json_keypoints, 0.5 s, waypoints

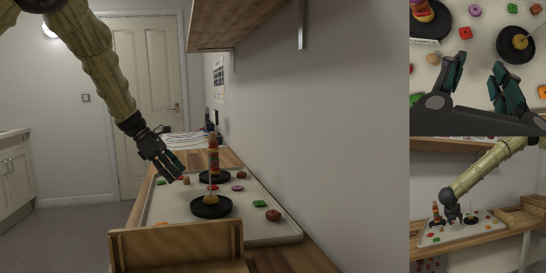R 742 75 84, 57 -22 -79, -35 -94 0, 51. Camera 656 -751 343, 22 96 -17, 97 -24 -5
{"arm": {"points": [673.5, 100.9, 178.5, 754.8, 108.2, 83.6, 729.9, 41.7, 83.7]}}

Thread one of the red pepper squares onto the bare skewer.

{"arm": {"points": [710.8, 245.1, 158.7, 791.8, 235.1, 63.8, 753.8, 175.1, 64.3]}}
